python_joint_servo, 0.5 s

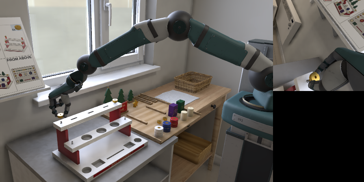R joints 55 58 63 21 -1, 498 -602 1009, 0 -1 -100, 58 -82 0, 11, tips 15 28 125, 15 63 126, 7 45 62. Torso joints 740. Base. Camera 935 196 1439, -70 -63 -35, -68 73 3
arm.servo_j([0.962, 1.014, 1.107, 0.370, -0.009])
arm.gripper.move(0.011)
arm.move_thumb(0.015, 0.028, 0.125)
arm.move_index(0.015, 0.063, 0.126)
arm.move_middle(0.007, 0.045, 0.062)
torso.move(0.740)
base.move(0.000, 0.000, 0.000)

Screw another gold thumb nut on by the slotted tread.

arm.servo_j([0.963, 1.032, 1.116, 0.337, 0.002])
arm.gripper.move(0.000)
arm.move_thumb(0.017, 0.038, 0.123)
arm.move_index(0.016, 0.053, 0.123)
